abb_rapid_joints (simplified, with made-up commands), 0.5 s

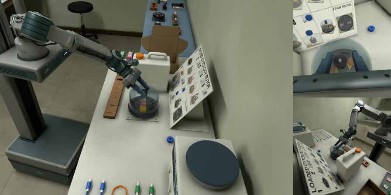R joints 47 67 57 109 37 -42 104, 710 -53 138, 76 -5 -65, -7 -100 -1, 46. Torso joints 583. Base. Camera 903 -927 857, -16 75 -65, 97 25 6
MoveAbsJ [46.8,67.1,57.5,108.9,37.2,-42.2,103.5], v10, fine, tool0;
g_MoveTo 46.3;
Set_torso [583.0];
Set_base [0.0,0.0,0.0];

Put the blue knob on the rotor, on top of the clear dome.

MoveAbsJ [44.5,68.5,50.5,87.9,45.1,-25.4,92.8], v300, fine, tool0;
